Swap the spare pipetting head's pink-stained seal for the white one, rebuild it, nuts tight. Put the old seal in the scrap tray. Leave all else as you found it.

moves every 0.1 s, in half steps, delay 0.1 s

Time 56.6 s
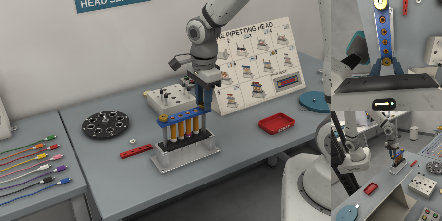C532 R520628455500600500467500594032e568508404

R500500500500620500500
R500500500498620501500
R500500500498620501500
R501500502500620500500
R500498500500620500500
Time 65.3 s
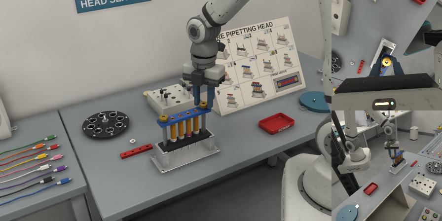C532 R520627455500600500577499436032e568508403

R500500500500622500500
R500500500500620500500
R500500500500620500500
R500500500500620500500
R500500500500612500500
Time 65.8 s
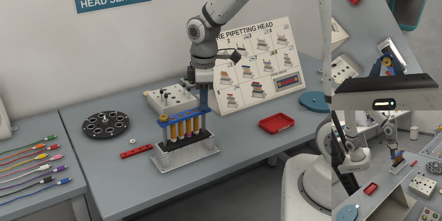C532 R520627455500600499484500401032e568508404

R500500500500574500500
R500498500500532500500
hold
R500500500500500500488
hold
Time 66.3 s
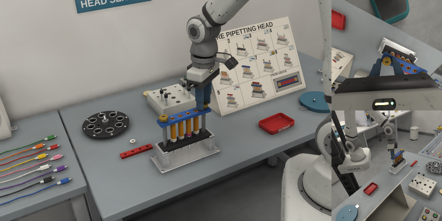C532 R520627455500600499443500418032e568508403

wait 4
R500498500500500500492
hold
hold
R502498499500454500500
R500498500500406500500
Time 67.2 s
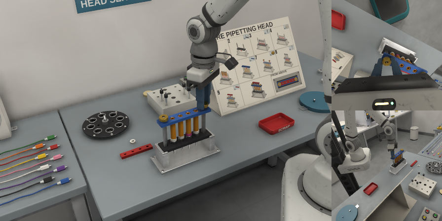C532 R520627455500600499445500417025e568508404

R500498500500380500500
R500498500500380500500
R500498500501380502500
R500498500501380502500
R500498500500380500500
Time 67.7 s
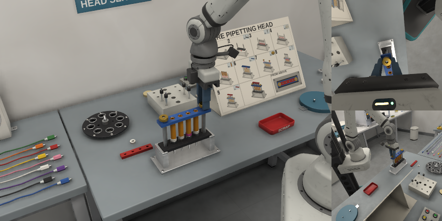C532 R520627455500600500541500409025e568508403

R500498500500380500500
R500498500500380500500
R502498499500380500500
R500498500500378500500
R500498500500378500500
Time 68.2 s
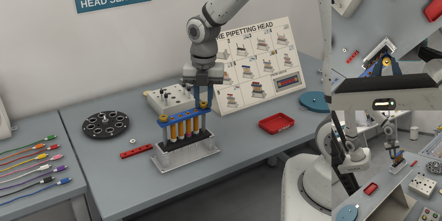C532 R520627455500600499599500489025e568508403

R500498500500380500500
R500498500501380502500
R500498500501380502500
R500498500500380500500
R500498500500380500500
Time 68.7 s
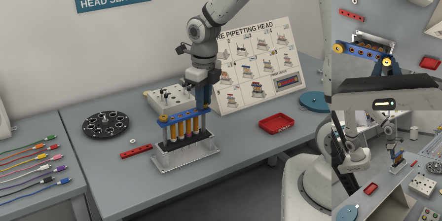C532 R520627455500600500559500580025e568508403

R500498500500378500500
R500498500500378500500
R500498500500380500500
R500498500500380500500
R499498498500380500500
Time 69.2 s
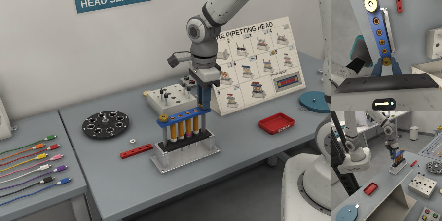C532 R520627455500600500461500592025e568508403

R501498497500380500500
R502498499500380500500
R500498500500378500500
R500498500500378500500
R500498500500380500500
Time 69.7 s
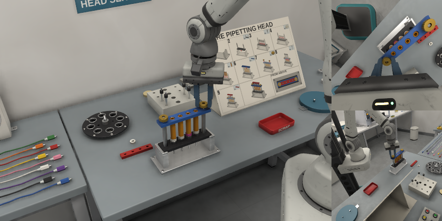C532 R520627455500600500401500512025e568508403

R500498500500388500510
R500498500500426500507
R500498500500468500500
hold
R502500499500508500500
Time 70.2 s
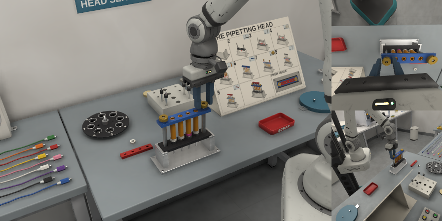C532 R520627455500600500413500450032e568508403

R502500499500546500500
R500500500500590500500
R500500500500616500500
R500500500500620500500
R500500500500620500500
